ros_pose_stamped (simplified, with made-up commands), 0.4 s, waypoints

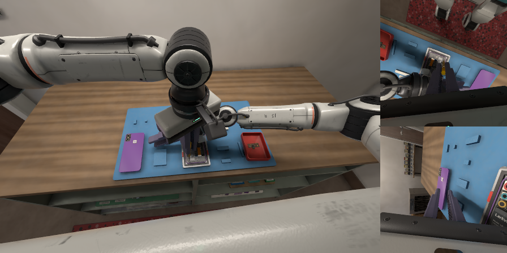R 408 80 54, 5 90 -44, -2 -44 -90, 20. L 329 -33 131, 0 0 -100, -47 88 0, 10. Base. Head -8 54. Camera 142 -9 497, 58 -8 -81, -13 -99 0
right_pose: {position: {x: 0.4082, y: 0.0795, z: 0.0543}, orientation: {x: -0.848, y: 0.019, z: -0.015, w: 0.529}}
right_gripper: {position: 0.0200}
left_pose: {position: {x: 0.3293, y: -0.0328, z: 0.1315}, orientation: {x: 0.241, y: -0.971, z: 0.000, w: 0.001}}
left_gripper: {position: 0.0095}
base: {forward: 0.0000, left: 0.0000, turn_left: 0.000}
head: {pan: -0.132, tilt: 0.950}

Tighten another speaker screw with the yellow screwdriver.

right_pose: {position: {x: 0.4090, y: 0.0795, z: 0.0542}, orientation: {x: -0.849, y: 0.018, z: -0.014, w: 0.527}}
left_pose: {position: {x: 0.3302, y: -0.0321, z: 0.1285}, orientation: {x: -0.243, y: -0.970, z: -0.001, w: 0.001}}
left_gripper: {position: 0.0000}
head: {pan: -0.147, tilt: 0.939}
